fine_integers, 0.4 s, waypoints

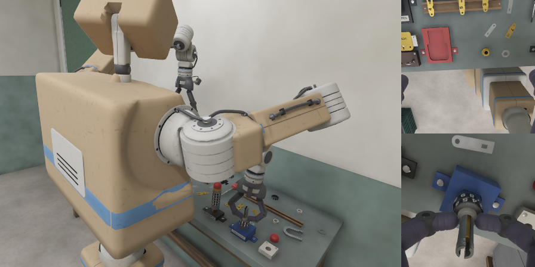R 337 -197 56, -7 1 -100, 37 -93 -3, 15, tips 0 -17 129, 0 14 129. L 400 205 327, 0 0 -100, 0 -100 0, 126, tips 0 75 146, 0 -74 147. Base. Camera -270 -533 569, 69 65 -32, 70 -71 7
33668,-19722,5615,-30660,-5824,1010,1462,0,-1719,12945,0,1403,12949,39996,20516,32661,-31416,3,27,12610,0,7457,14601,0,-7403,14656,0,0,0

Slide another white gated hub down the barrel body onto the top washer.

33668,-19722,5615,-30658,-5820,1012,2112,0,-2099,12967,0,1793,12985,40051,20486,32575,-31414,6,29,12610,0,7457,14601,0,-7403,14656,-64,-17,0
